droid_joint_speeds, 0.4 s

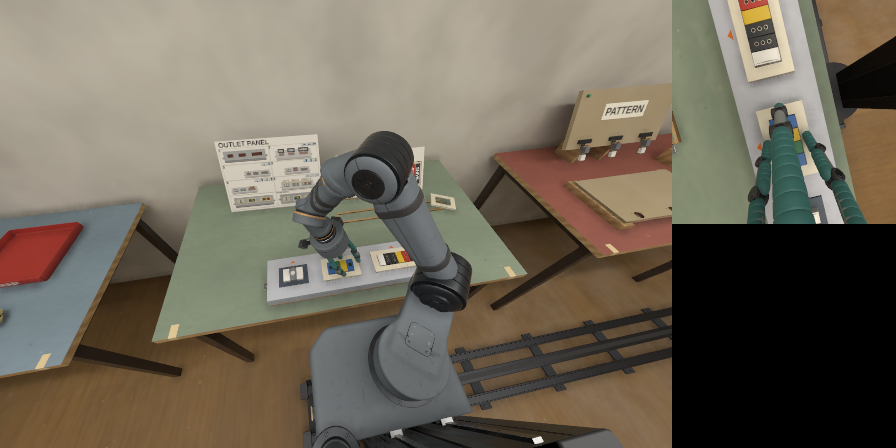R joints 40 -92 31 119 -31 55 111, 379 54 79, 0 -34 -94, -87 -46 17, 63. Torso joints 755. Base. Camera 12 155 763, 62 -11 -78, -17 -99 0

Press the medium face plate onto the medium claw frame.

[-0.02, 0.01, -0.10, 0.02, -0.01, 0.10, -0.05, 0.51, -0.001, 0.000, 0.000, 0.000]
